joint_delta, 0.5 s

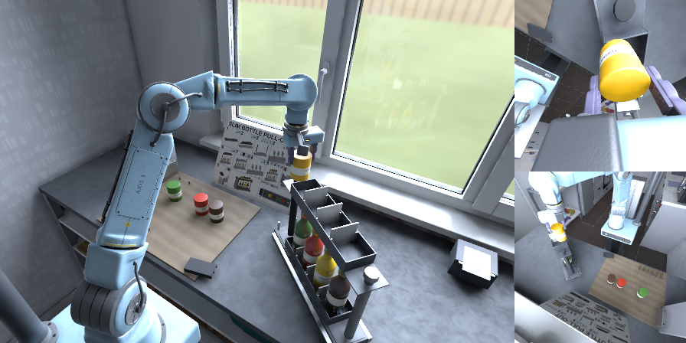R joints -16 35 -54 77 -2 98 -117, 581 -141 412, 0 0 -100, 77 -63 0, 55. Torso joints 587. Base. Camera -81 -438 886, 69 43 -58, 54 -84 1

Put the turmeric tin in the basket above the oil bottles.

R557513512455488533455496 B500500500
